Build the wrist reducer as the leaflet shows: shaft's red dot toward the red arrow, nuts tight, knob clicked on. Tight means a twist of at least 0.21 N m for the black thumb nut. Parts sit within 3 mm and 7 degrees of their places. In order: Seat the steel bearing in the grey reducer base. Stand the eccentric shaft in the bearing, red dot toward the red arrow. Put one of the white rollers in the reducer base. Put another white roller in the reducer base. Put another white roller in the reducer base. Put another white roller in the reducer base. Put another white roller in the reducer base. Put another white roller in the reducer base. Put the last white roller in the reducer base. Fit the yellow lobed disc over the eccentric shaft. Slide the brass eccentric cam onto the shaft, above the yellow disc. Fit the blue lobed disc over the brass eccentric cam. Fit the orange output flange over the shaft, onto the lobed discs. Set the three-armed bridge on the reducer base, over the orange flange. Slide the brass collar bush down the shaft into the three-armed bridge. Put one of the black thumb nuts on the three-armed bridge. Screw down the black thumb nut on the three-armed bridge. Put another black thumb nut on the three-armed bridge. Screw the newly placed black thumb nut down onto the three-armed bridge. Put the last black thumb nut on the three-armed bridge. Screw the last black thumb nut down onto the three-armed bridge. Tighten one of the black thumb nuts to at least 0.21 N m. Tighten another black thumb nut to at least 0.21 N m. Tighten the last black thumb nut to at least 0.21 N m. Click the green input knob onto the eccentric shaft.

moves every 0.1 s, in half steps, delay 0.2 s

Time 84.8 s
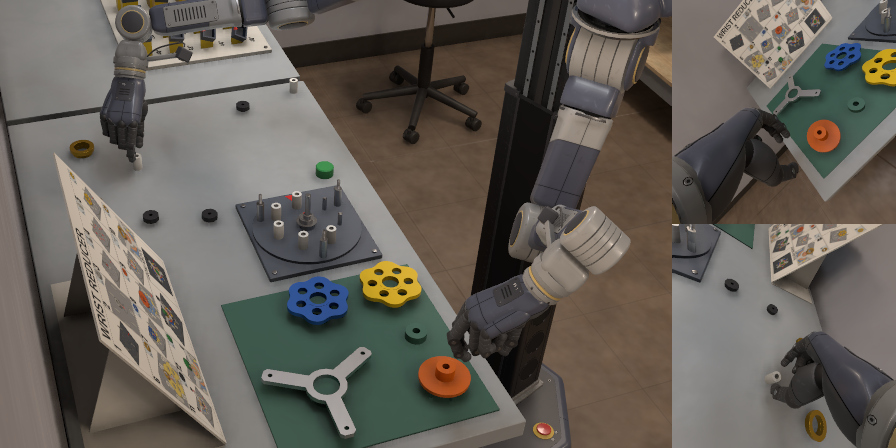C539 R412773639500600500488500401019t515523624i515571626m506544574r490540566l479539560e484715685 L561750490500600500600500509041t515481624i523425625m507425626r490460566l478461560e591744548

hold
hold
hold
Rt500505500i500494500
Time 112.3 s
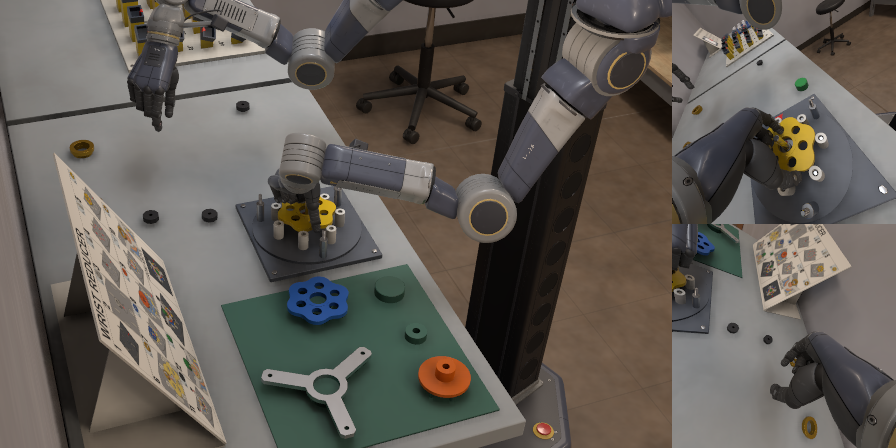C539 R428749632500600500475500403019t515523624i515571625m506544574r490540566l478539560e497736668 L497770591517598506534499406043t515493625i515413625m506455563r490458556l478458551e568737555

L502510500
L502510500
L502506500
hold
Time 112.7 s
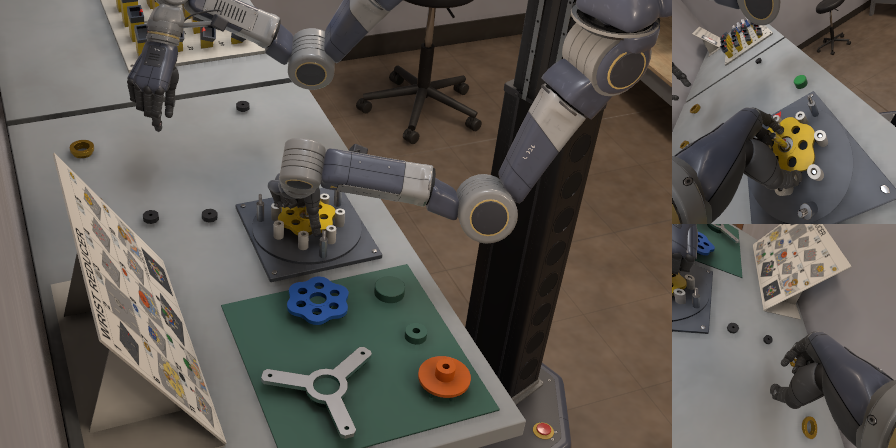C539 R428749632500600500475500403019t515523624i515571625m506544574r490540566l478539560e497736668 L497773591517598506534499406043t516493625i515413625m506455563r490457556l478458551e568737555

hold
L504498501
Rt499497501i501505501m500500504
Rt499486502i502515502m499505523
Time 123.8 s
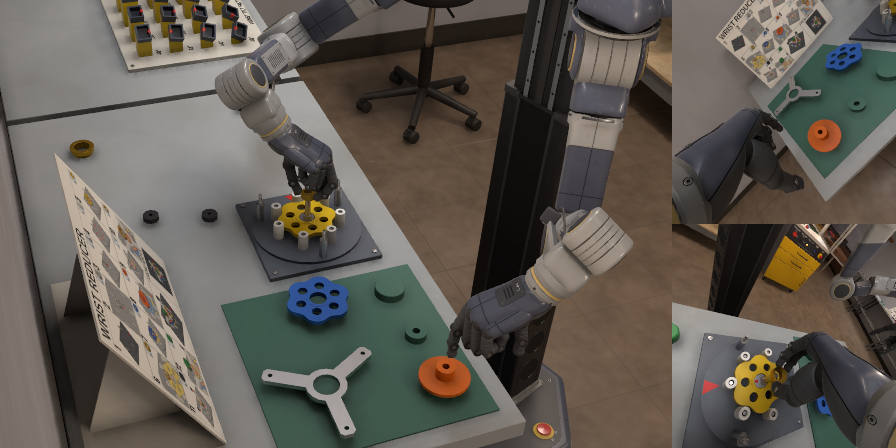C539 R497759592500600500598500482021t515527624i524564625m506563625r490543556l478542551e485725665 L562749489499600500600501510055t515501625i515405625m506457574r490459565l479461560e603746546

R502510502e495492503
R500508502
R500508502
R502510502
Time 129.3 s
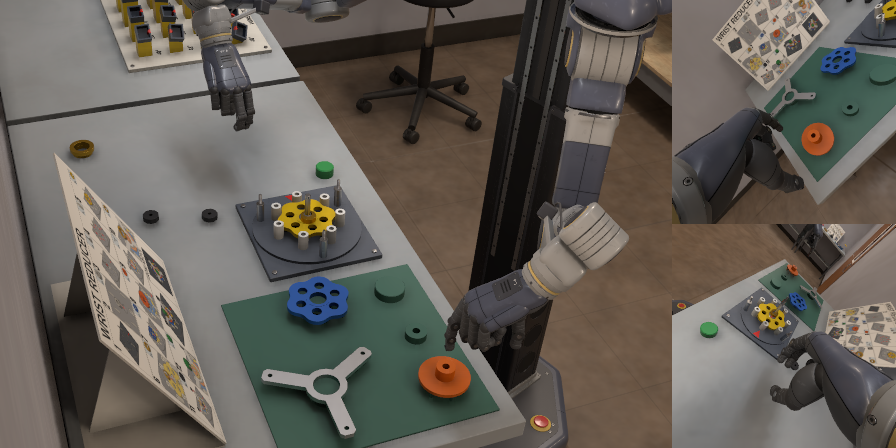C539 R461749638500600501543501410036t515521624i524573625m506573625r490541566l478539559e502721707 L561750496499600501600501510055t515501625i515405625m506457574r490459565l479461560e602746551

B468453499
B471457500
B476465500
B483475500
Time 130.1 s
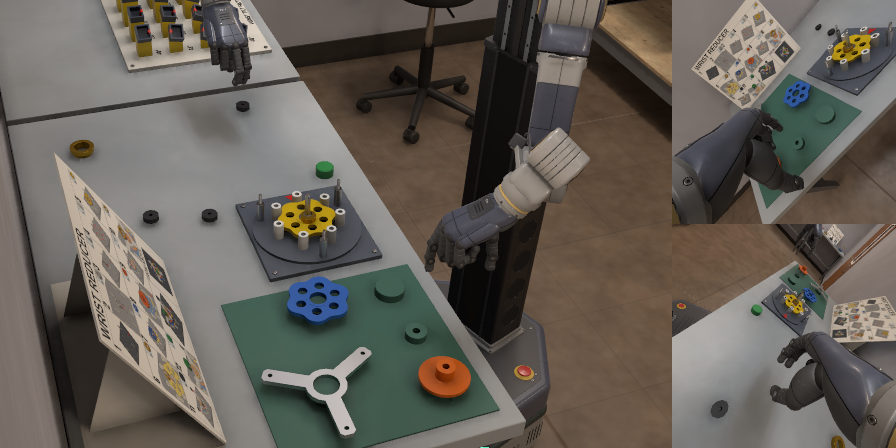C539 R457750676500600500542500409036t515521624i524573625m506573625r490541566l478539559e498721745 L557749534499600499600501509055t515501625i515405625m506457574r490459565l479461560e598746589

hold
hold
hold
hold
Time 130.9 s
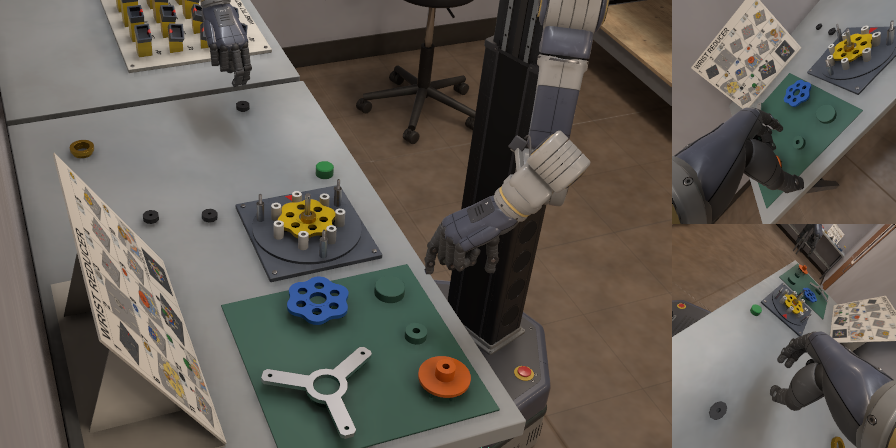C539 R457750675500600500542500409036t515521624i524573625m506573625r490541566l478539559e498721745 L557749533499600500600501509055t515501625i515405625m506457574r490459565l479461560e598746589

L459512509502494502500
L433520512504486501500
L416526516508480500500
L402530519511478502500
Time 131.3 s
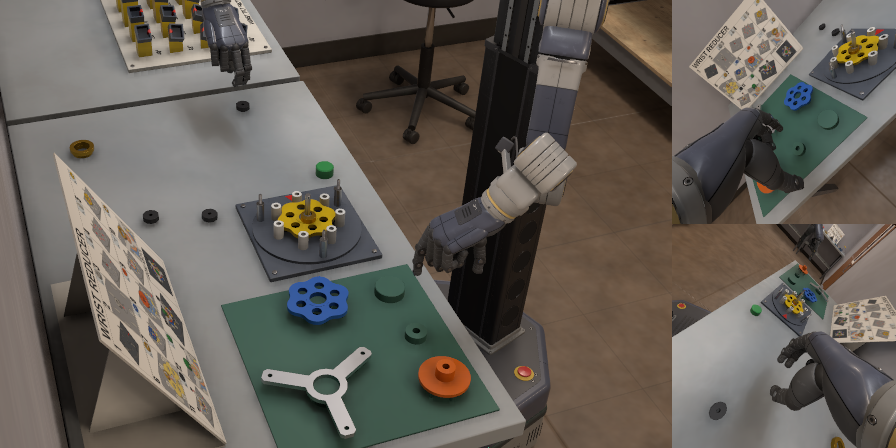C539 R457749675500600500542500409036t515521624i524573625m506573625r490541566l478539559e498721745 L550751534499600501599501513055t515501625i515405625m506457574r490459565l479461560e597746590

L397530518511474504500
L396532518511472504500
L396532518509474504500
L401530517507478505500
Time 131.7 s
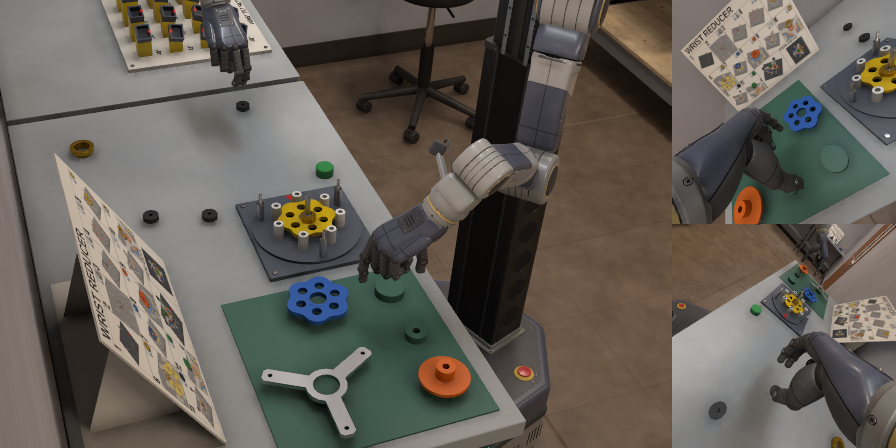C539 R457750675500600500542500409036t515521624i524573625m506573625r490541566l478539559e498721745 L528758539497599510595499531055t515501625i515405625m506457574r490459565l479461560e593746593

L416528516507482505500
L447530509503488505500
L477532505501494504500
L496522501
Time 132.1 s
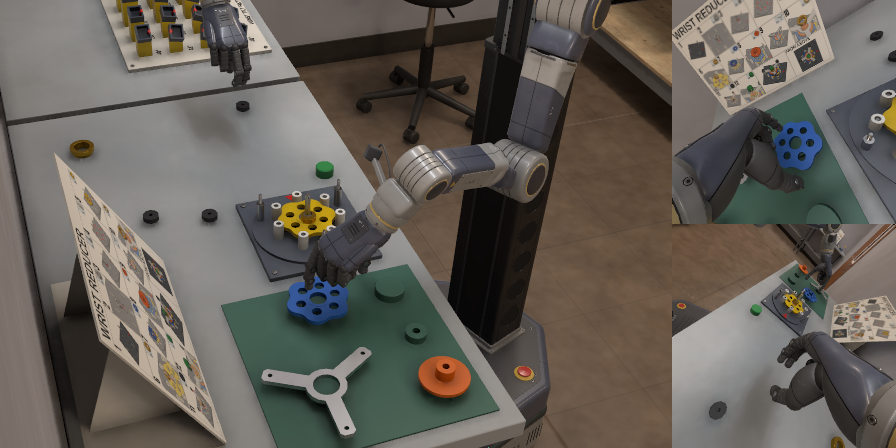C539 R457750675500600500542500409036t515521624i524573625m506573625r490541566l478539559e498721745 L507765543493599515590499544055t515501625i515405625m506457574r490459565l479461560e587745593

hold
hold
hold
L502512502
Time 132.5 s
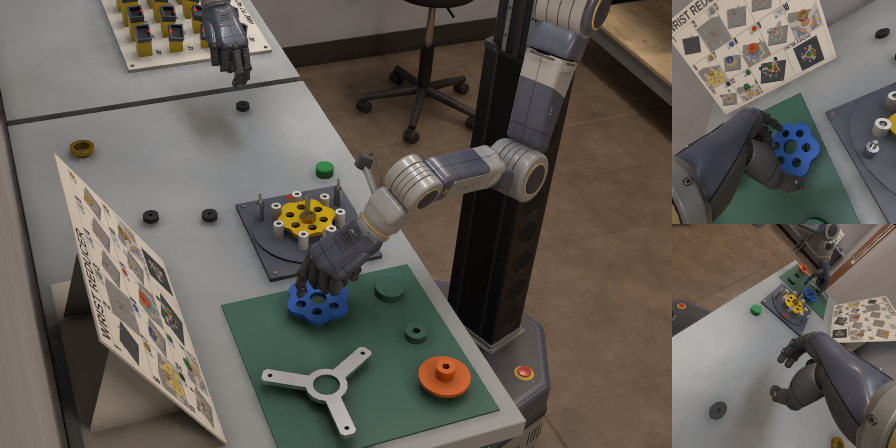C539 R457749675500600500542500409036t515521624i524573625m506573625r490541566l478539559e498721745 L506769543492598516589500546055t515501625i515405625m506457574r490459565l479461560e587746594

L502526502
L502530502500498500500
L504526501
L502516502
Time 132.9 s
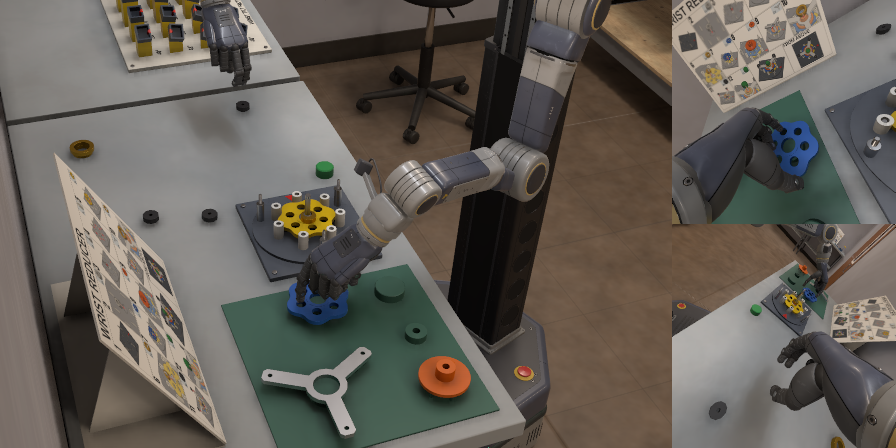C539 R457750675500600500542500409036t515521624i524573625m506573625r490541566l478539559e498721745 L506773543492598515589500546055t515501625i515405625m506457574r490459565l479461560e587746595

L502504500
hold
hold
Lt500496500i500506500
hold
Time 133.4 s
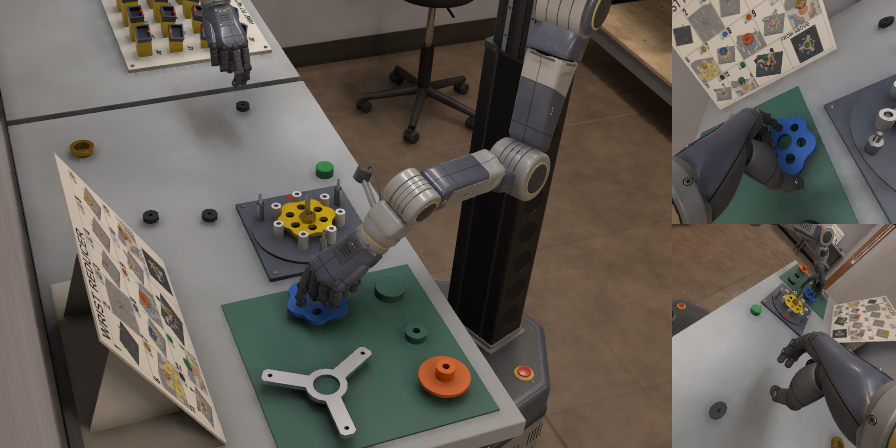C539 R457750675500600500542500409036t515521624i524573625m506573625r490541566l478539559e498721745 L506776543492598515588500547055t515501625i515405625m506457574r490459565l479461560e588747596

Li500506500
Li500503500
Lt501493501i501507501m500500499r500500499l500500499
Lt501488501i501511501m500500497r500500497l501500497
Li501511501
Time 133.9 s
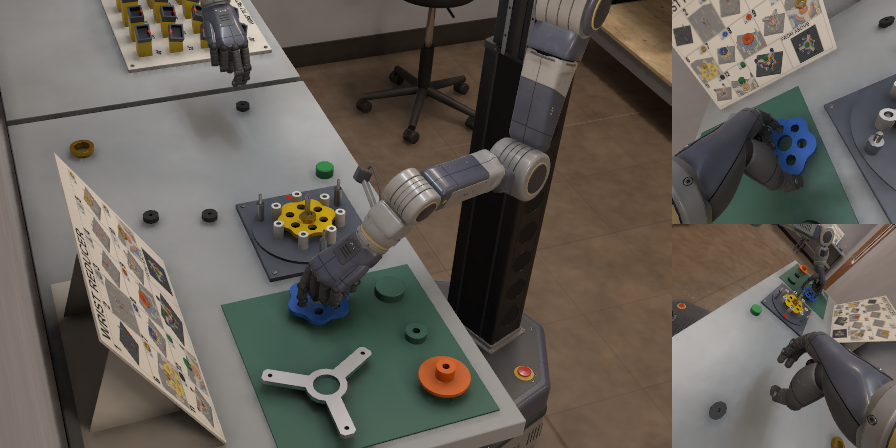C539 R457750675500600500542500409036t515521624i524573625m506573625r490541566l478539559e498721745 L506776543492598515588500547051t515499624i515410625m506457574r490459565l479461559e588747596

Lt500488500i500512500m500500497r500500497l501499497
Lm500500497r500500497l501500497
Lm500500497l500500498
Li501511500m500500497r500500497l500500498
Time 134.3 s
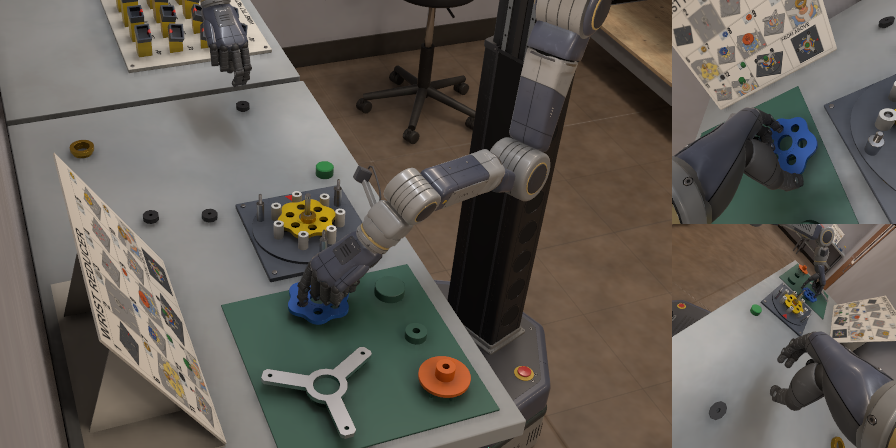C539 R457750675500600500542500409036t515521624i524573625m506573625r490541566l478539559e498721745 L506776543492598515588500547049t515498625i515411626m506456570r490459562l479460556e588747596

L502484502
L503460505m500500497r500499497l500499498
L497436525500510500500
L492420559500526500500m500500497l500499498
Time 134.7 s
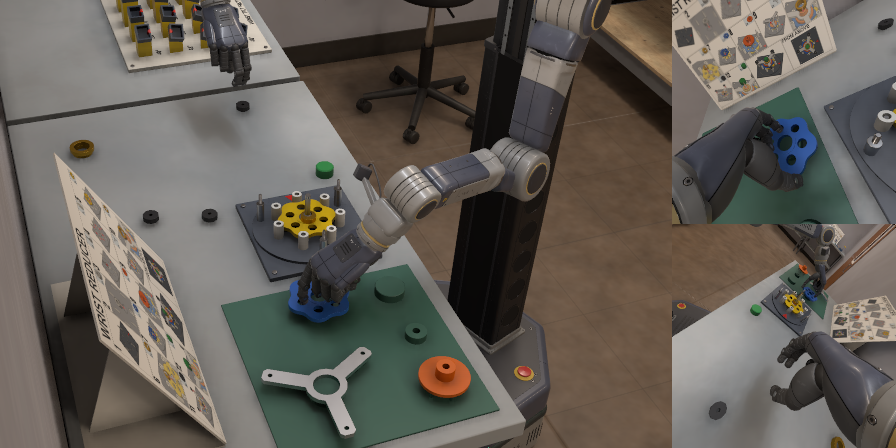C539 R457750675500600500542500409036t515521624i524573625m506573625r490541566l478539559e498721745 L506773544492598515588500547049t515498625i515411625m506456567r490459559l479460553e588747596

L489420590500540500500m500499498r499499499
L487432611500550500500
L487444619500554500500
L485452622502554500500
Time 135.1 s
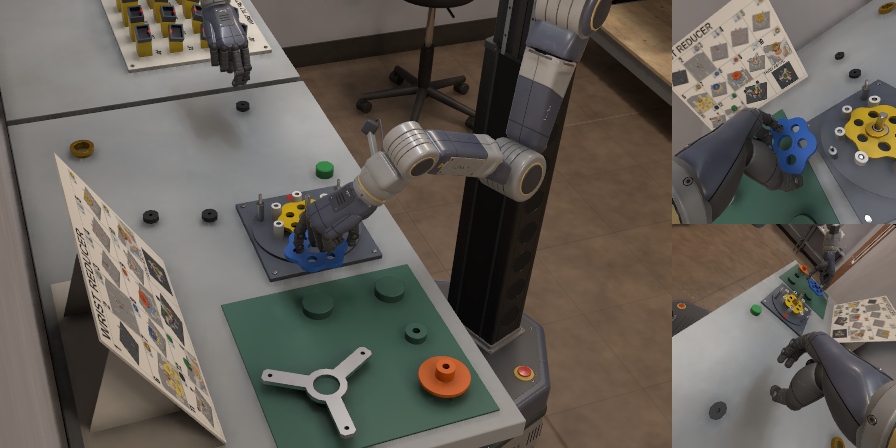C539 R457750675500600500542500409036t515521624i524573625m506573625r490541566l478539559e498721745 L504757558495599516597500526050t515498625i515411625m506456563r490458557l478459551e586746595

L487472609502546500500
L491500584502534500500
L496524558502522500500
L498540537500512500500
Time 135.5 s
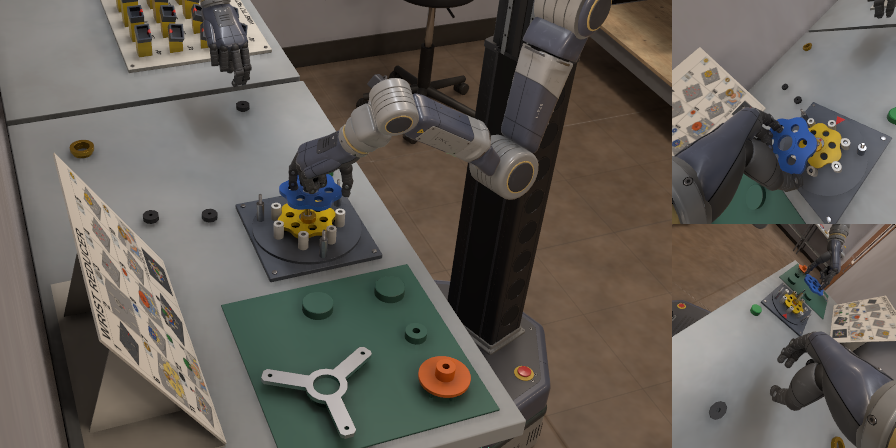C539 R457750675500600500542500409036t515521624i524573625m506573625r490541566l478539559e498721745 L501749583502599516599500490050t515498625i515411625m506455563r490458556l478459551e582744594

L500548520500506502500
L502550510
L503550503
L502546502500500500500
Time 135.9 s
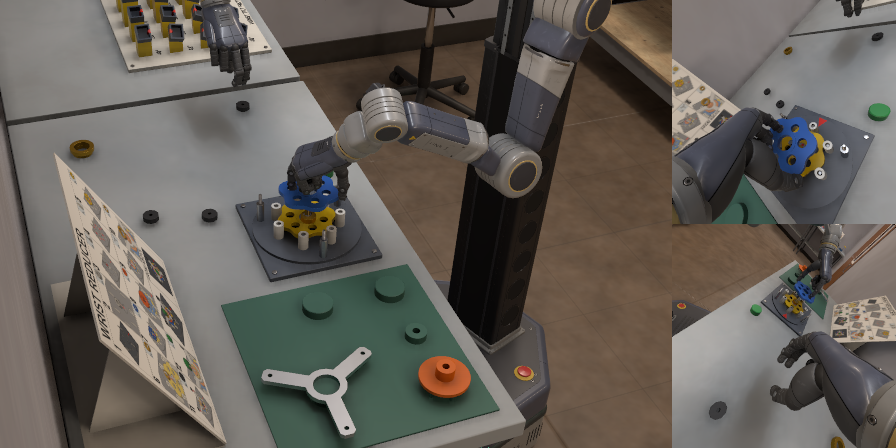C539 R457750675500600500542500409036t515521624i524573625m506573625r490541566l478539559e498721745 L500759590503599516598500481050t515498625i515411625m506455563r490458556l478459551e585746598

L502532500
L502514500
hold
hold
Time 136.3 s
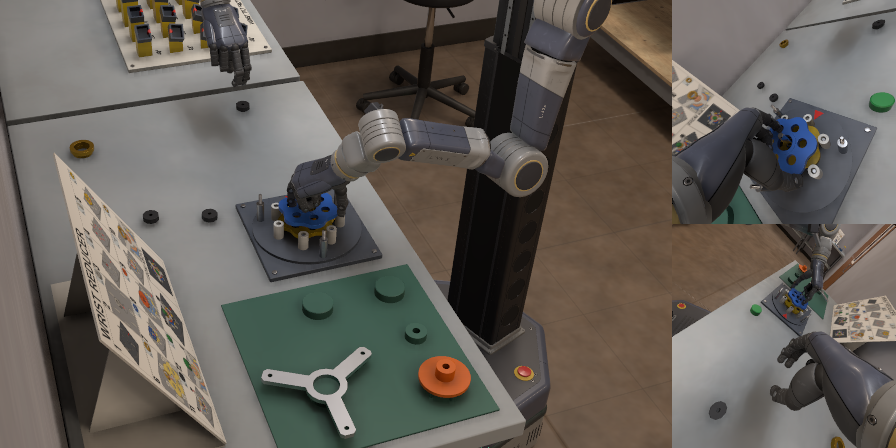C539 R457750675500600500542500409036t515521624i524573625m506573625r490541566l478539559e498721745 L500767591504599517598500481050t515498625i515411625m506455563r490458556l478459551e588748602

hold
L504500501
L504502501502498502500
L504506501
L504508499502500500500
L504510499
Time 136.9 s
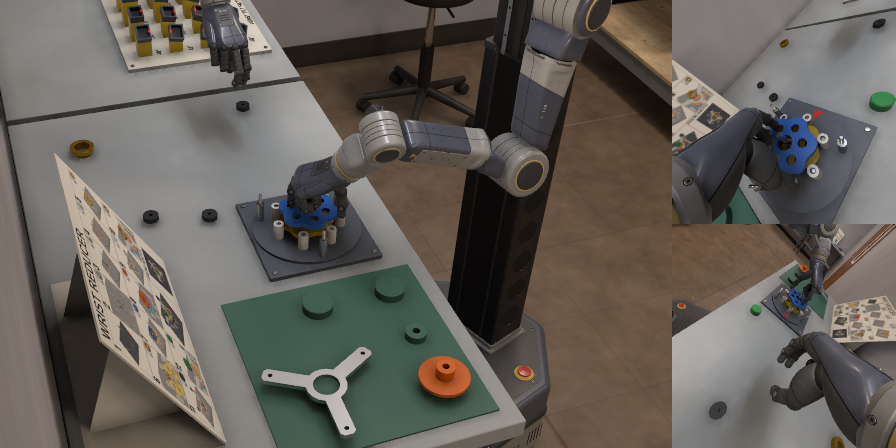C539 R457750675500600500542500409036t515521624i524573625m506573625r490541566l478539559e498721745 L500768591503598517598500482050t515498625i515411625m506455563r490458556l478459551e589748602

L502508500
L502508500
L502510500
L504508499
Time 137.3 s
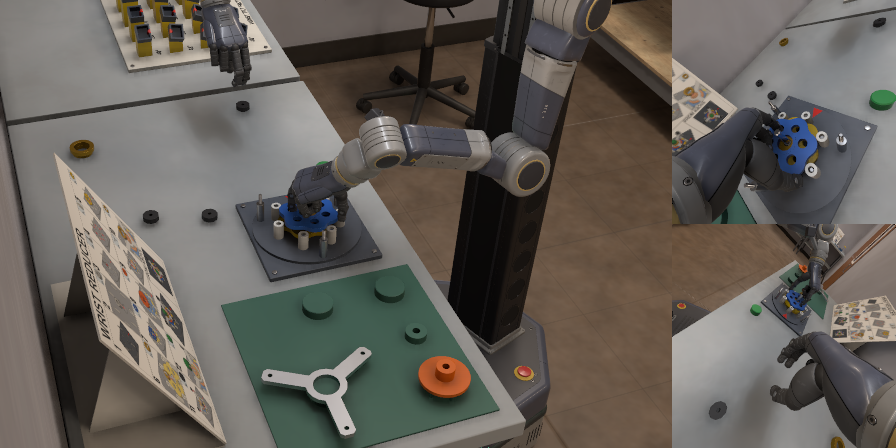C539 R457750675500600500542500409036t515521624i524573625m506573625r490541566l478539559e498721745 L500770591503598518598500482050t515498625i515411625m506455563r490458556l478459551e589748602

hold
hold
hold
L502498502
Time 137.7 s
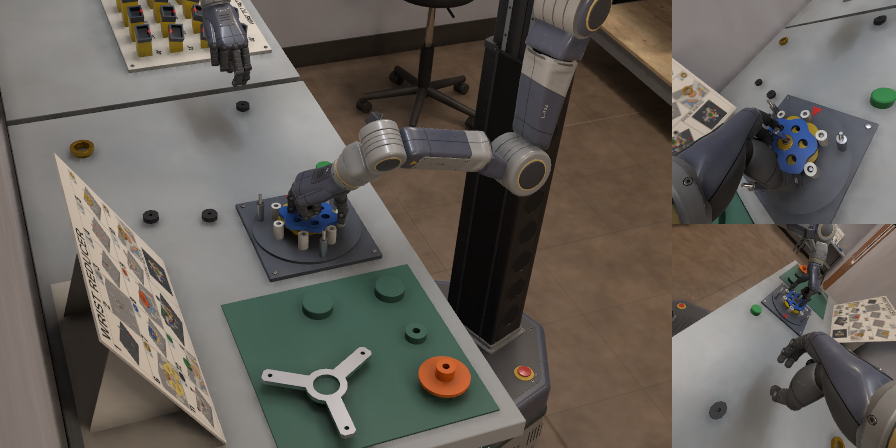C539 R457750675500600500542500409036t515521624i524573625m506573625r490541566l478539559e498721745 L500771591503598518598500482050t515498625i515410625m506455563r490458556l478459551e590749603

L502496502500498500500
hold
L502498502500496500500
L502500502
L502504502
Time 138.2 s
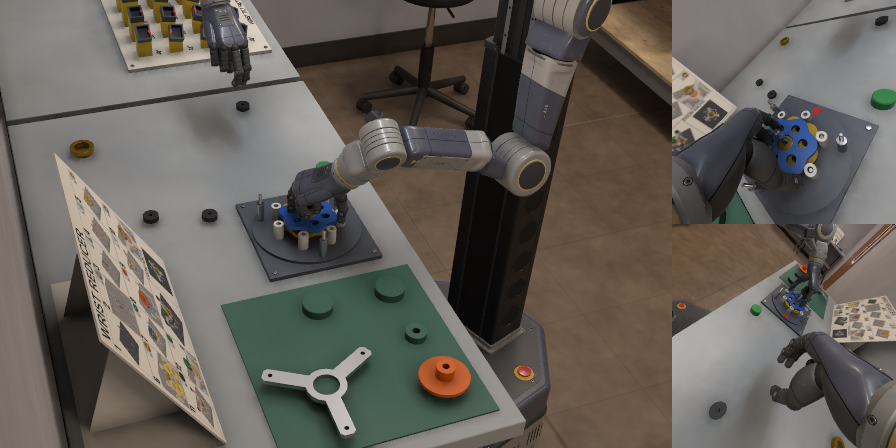C539 R457750675500600500542500409036t515521624i524573625m506573625r490541566l478539559e498721745 L500771591503598518598500482050t515498625i515410625m506455563r490458556l478459551e590749603

hold
L502502500500502500500
hold
L503500497
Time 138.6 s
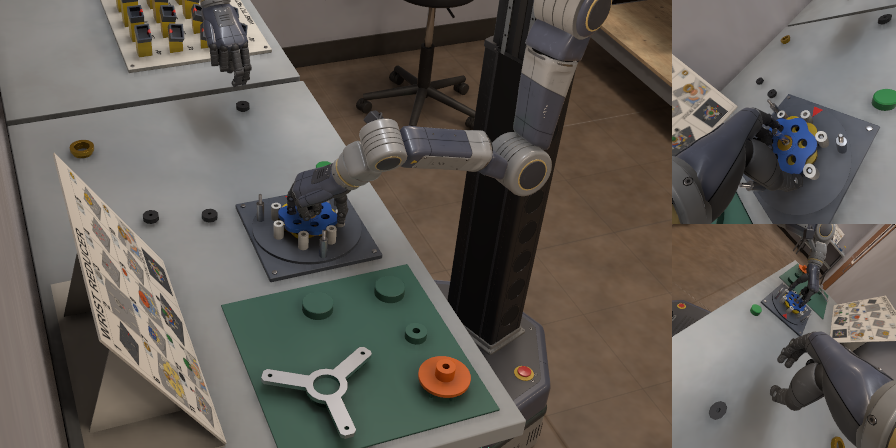C539 R457750675500600500542500409036t515521624i524573625m506573625r490541566l478539559e498721745 L500771591503598518599500484050t515498625i515411625m506455563r490458556l478459551e590749603

hold
hold
hold
hold
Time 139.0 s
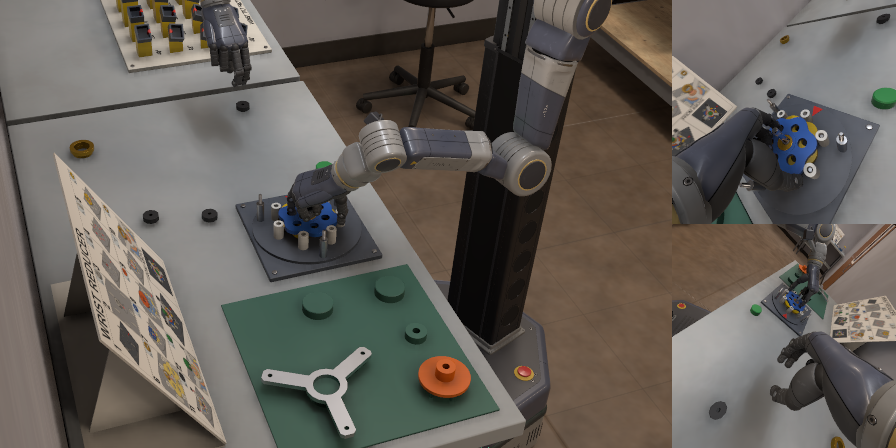C539 R457750675500600500542500409036t515521624i524573625m506573625r490541566l478539559e498721745 L500772591503598518599500483050t515498625i515410625m506455563r490458556l478459551e590749603

hold
hold
L502500502
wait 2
L504500499t501491501i501508501r500499499l500499500
Lt500497500i500503500r500499500
L506500499t500501500i500499500r500501500l500501500
L508500500t500502500i500498500r500501500l500501500
Lt500504500i500497500
L506496499t500505500i500497500
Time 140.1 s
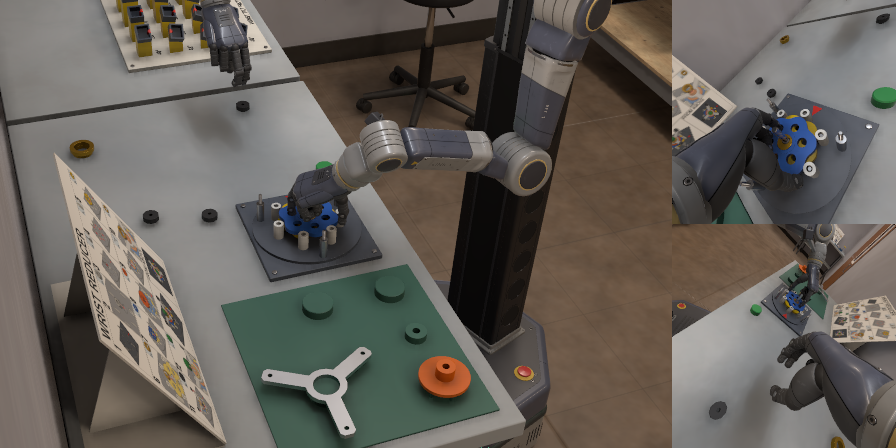C539 R457750675500600500542500409036t515521624i524573625m506573625r490541566l478539559e498721745 L501772591503598518599500483052t515498624i515408625m506455563r490458556l478459551e590749603

L507472496t500505500i500494500m500501505r500501502l500500503
L508446490i500494500m500500506r500501506l501501503
L523430464498500500500i500497500m500500506r500501505l501501506
L541428434i500501500m500500506
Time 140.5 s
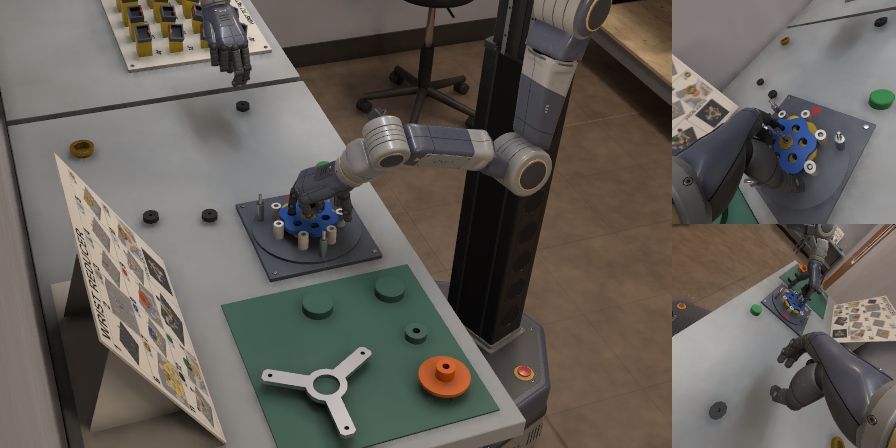C539 R457750675500600500542500409036t515521624i524573625m506573625r490541566l478539559e498721745 L502768590503598518599500483061t515504625i515401625m506456566r490459558l478460553e590749603

L556454408496502501500r500500502l501500504
L566488390494500501500m500500503r500500502l500500502
L569506385494500501500r500500502
L569508385492500502500r500500502l500500501
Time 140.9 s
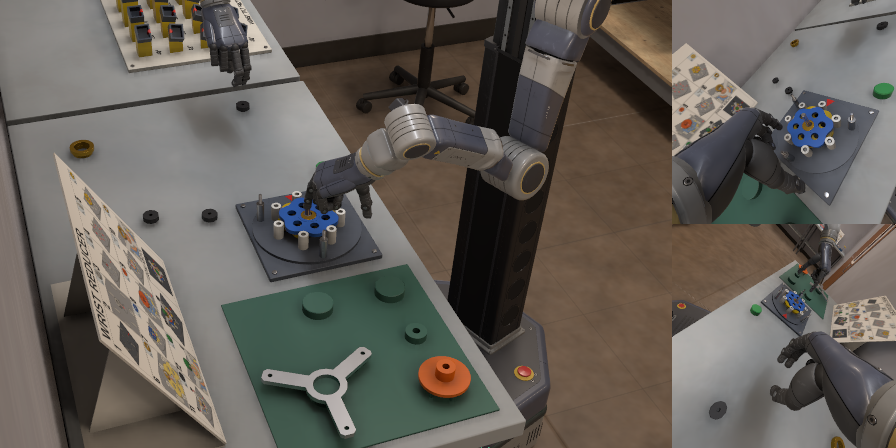C539 R457750675500600500542500409036t515521624i524573625m506573625r490541566l478539559e498721745 L511756574502599515598500483061t515505625i515401625m506456573r490460563l479461558e587747597

L569508385492500500500r500500502
L569508385492500500500r500500502
L569508385492500500500
L569506385492500502500
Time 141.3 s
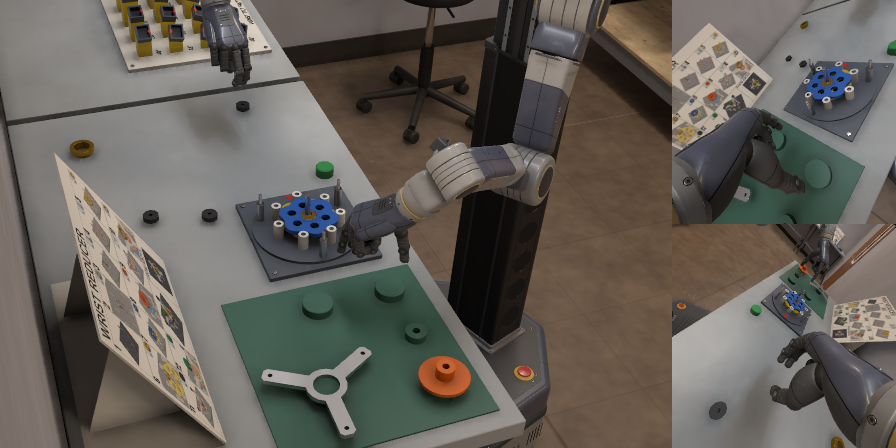C539 R457750675500600500542500409036t515521624i524573625m506573625r490541566l478539559e498721745 L526758548501600510599500483062t515505625i515401625m506456574r490460565l478461559e589745590

L569506385492500502500
L567508385492498500500
L566508390492498500500
L561508401492500502500
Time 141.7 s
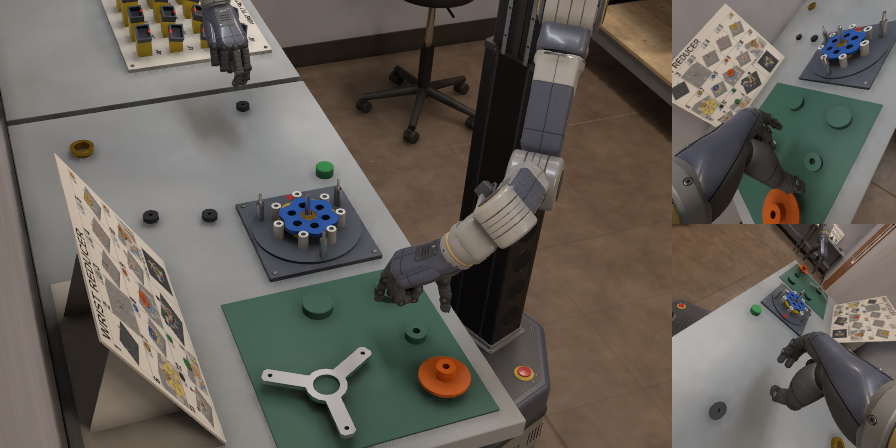C539 R457750675500600500542500409036t515521624i524573625m506573625r490541566l478539559e498721745 L540760521500600505599501483062t515505625i515401625m506456574r490460566l478461559e591739578

L543518432
L523528464
L510520488
hold
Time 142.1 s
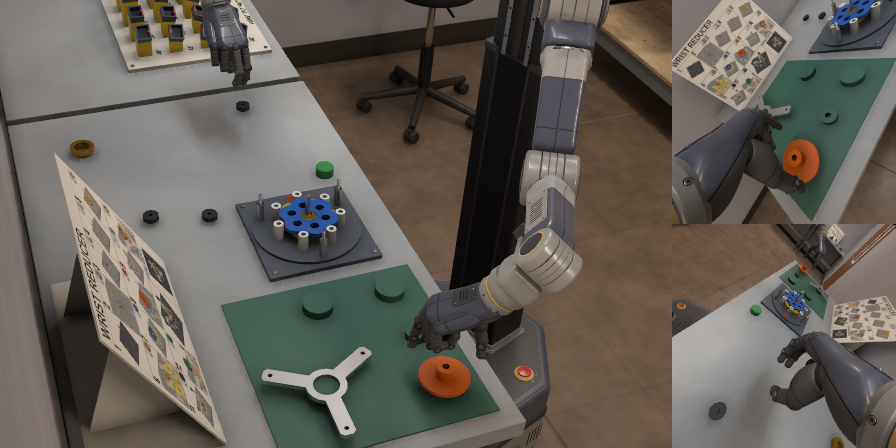C539 R457749675500600500542500409036t515521624i524573625m506573625r490541566l478539559e498721745 L551764502499600501599501483062t515505625i515401625m506456574r490460566l478461559e594730566

hold
hold
hold
hold
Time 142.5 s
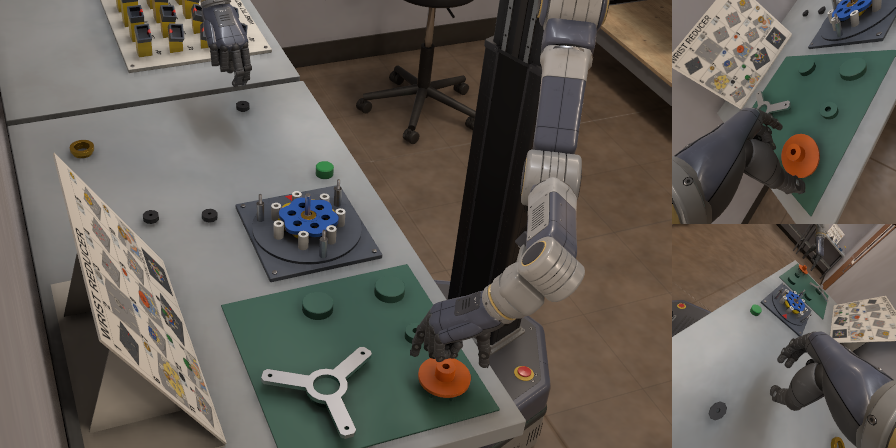C539 R457749675500600500542500409036t515521624i524573625m506573625r490541566l478539559e498721745 L552766501500600501599501483062t515505625i515401625m506456574r490460566l478461559e595729565

L498498502
hold
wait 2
L500514502498500498500t500492500i500509500
L500530502t500489500i500513500
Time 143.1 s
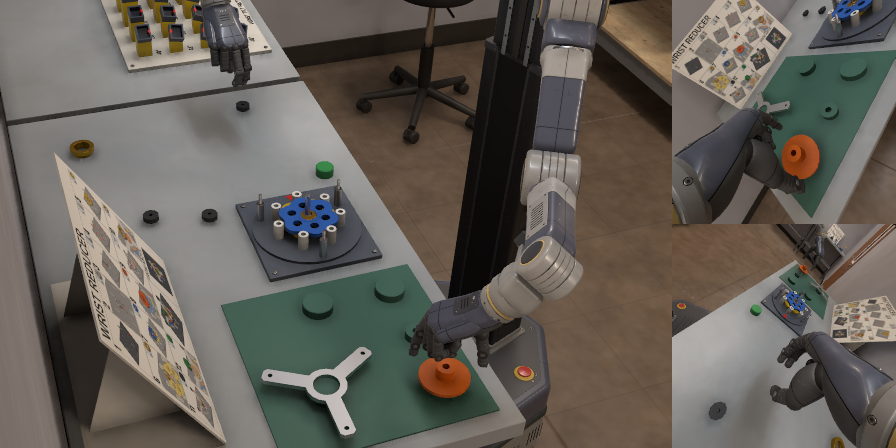C539 R457749675500600500542500409036t515521624i524573625m506573625r490541566l478539559e498721745 L551766502500600501599500483062t515505625i515401625m506456574r490460566l478461559e595729565

L502534502t500490500i500512500
L502528500t500490500i500512500
L502516500t500490500i500511500
Lt500490500i500505500
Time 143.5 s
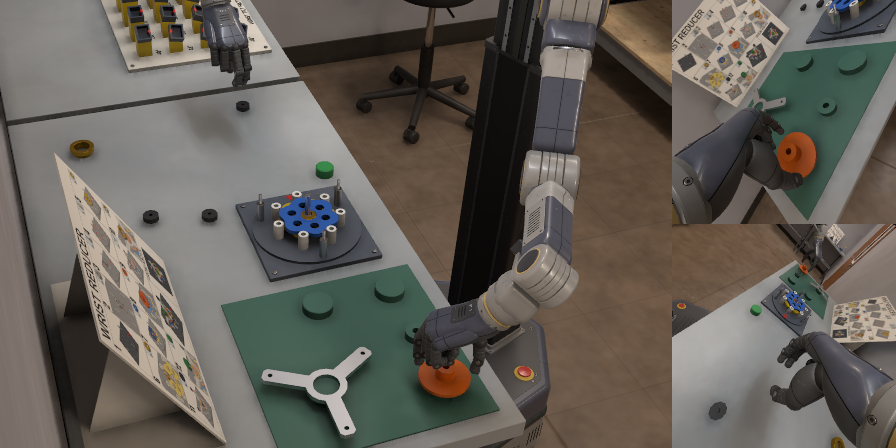C539 R457749675500600500542500409036t515521624i524573625m506573625r490541566l478539559e498721745 L551771502500600500599500483045t515495625i515414625m506456574r490460566l478461559e595730566

Lt500502500i500501500
Lt500498499i500506499m500500499r500500499l501500499
Lt500498500i500502500m500500501r500499500l501500500
Lt500496500m500500501r500500501
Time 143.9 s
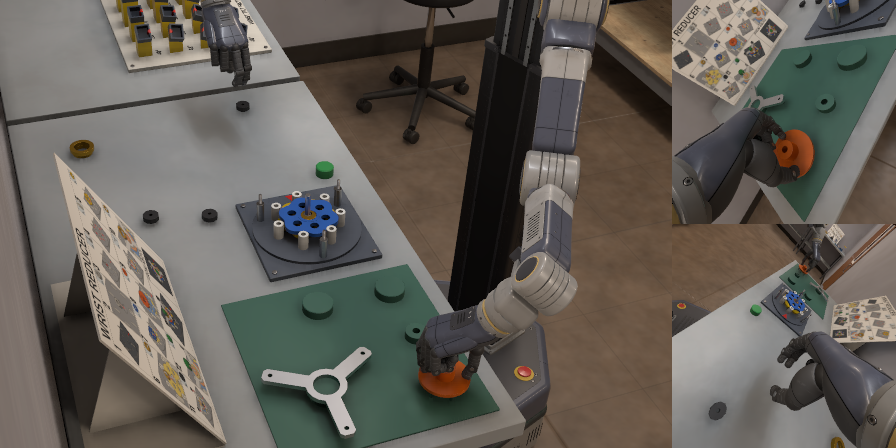C539 R457749675500600500542500409036t515521624i524573625m506573625r490541566l478539559e498721745 L551773501500600500599500483031t515486625i515422625m506456574r490460566l478461559e595730566

Lt500498500i500501500r500500501
Lt500498500i500502500
Lt500495500i500504500
Lt500495500i500504500
Lt500495500i500504500
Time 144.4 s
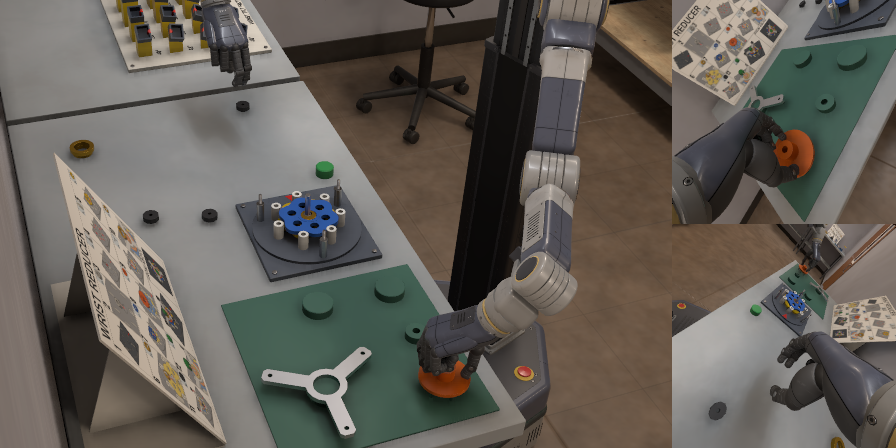C539 R457749675500600500542500409036t515521624i524573625m506573625r490541566l478539559e498721745 L551773501500600500599500483027t515483625i515426625m506456574r490460566l479461559e595730566

Lt500495500i500504500
Lt500495500i500504500
Lt500495500i500504500
Lt500495500i500504500
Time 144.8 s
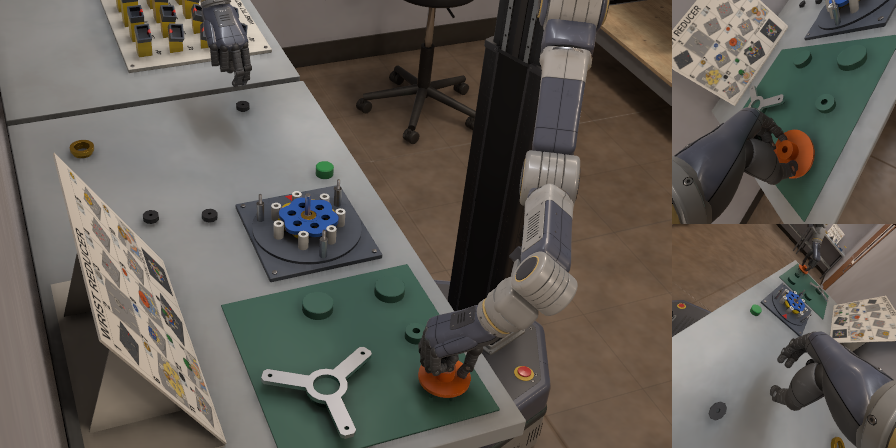C539 R457749675500600500542500409036t515521624i524573625m506573625r490541566l478539559e498721745 L551773501500600500599500483019t515477625i515430625m506456574r490460566l479461559e595730566

Lt500499500i500501500
Lt500495499i500505499m500500499r500500499l500500499
Lt500490497i501510497m500500497r500500497l500500497
Lt501487496i502513496
Lm500500497r500500497l500500497
Lt501487497i501513497m500500497r500500497
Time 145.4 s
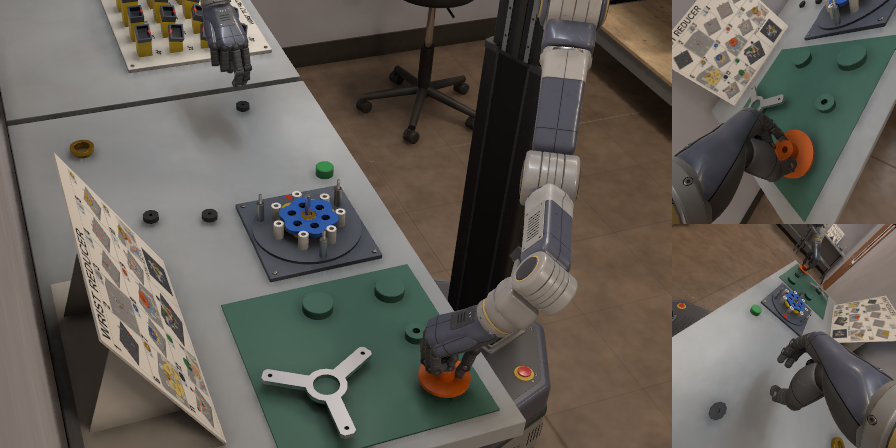C539 R457749675500600500542500409036t515521624i524573625m506573625r490541566l478539559e498721745 L551773501500600500599500483013t515473625i515433625m506456573r490460565l479461558e595730566

Li501512497m500500497r500500497l501499498
Lm500500497r500500497l501499498
L500496502
L501474504m500500497r500499497l500500498
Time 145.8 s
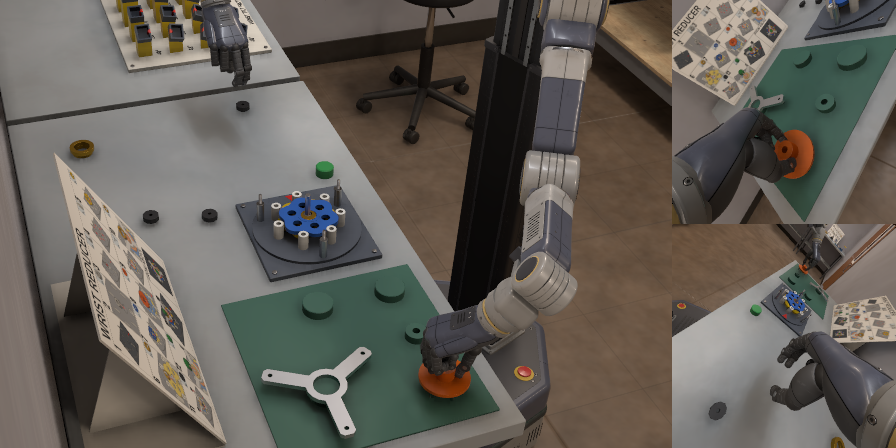C539 R457749675500600500542500409036t515521624i524573625m506573625r490541566l478539559e498721745 L551773501500600500599500483013t515473624i515434625m506456569r490460561l479460555e595731566

L498448509
L481434535m500500497r500499498l500500498
L459432568
L444450594m500499498r499499499l500499499e489536545
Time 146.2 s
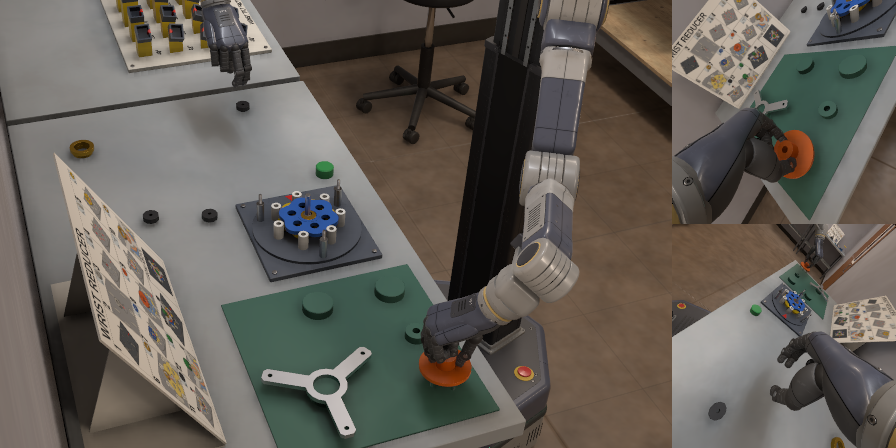C539 R457749675500600500542500409036t515521624i524573625m506573625r490541566l478539559e498721745 L550766503500600499599500483013t515472624i515434625m506456565r490459558l479460552e595730566

L435470608
L431482615
L430482613i502513497r500499499
L432482613
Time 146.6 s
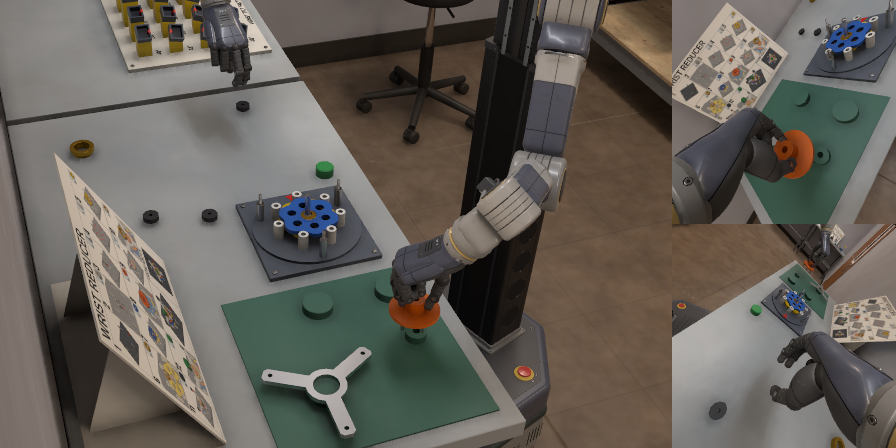C539 R457750675500600500542500409036t515521624i524573625m506573625r490541566l478539559e498721745 L537756524501600499599499483013t515472624i515434625m506455563r490458557l479459551e592738576

L434482612502500500500
L432482613
L432480611
L434480612502500502500
